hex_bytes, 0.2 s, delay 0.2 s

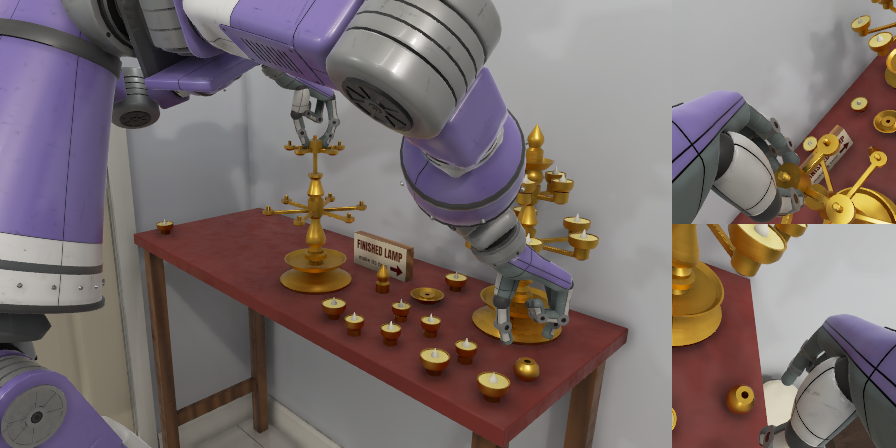R 256 346 663, 2 100 1, 97 -2 23, 28, tips 15 17 124, 15 77 125, 7 44 74, -10 41 66. L -39 145 1043, 1 100 1, -92 1 -39, 20, tips 15 -29 124, 25 -63 126, 5 -64 125, -10 -43 56. Base. Camera 431, 0 29 96, 100 -1 0

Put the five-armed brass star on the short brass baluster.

800800800800800800B4A8008008008008008008008008008008008008018048A4800800800F28800800800800800800800800800800800800800800800
